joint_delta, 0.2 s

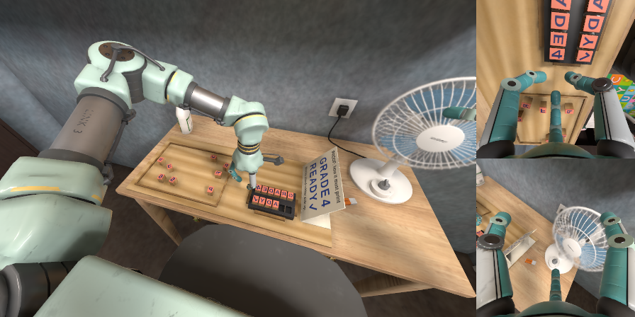R joints 49 73 0 135 -124 90 -77, 448 -315 388, 84 36 -41, 33 -93 -15, 142, tips 0 -82 147, 71 41 147, -71 41 147. L joints 105 25 -115 112 -107 80 -86, 440 90 73, 0 0 -100, -83 -56 0, 34, tips 0 25 147, 22 -13 147, -21 -12 146. Torso joints 271. Base. Head 16 47. Camera 102 20 547, 66 19 -73, 28 -96 0

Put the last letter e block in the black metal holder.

R501500499500500500500500 L527600477535497511501504t500502500i501500500m498499501 B500500500
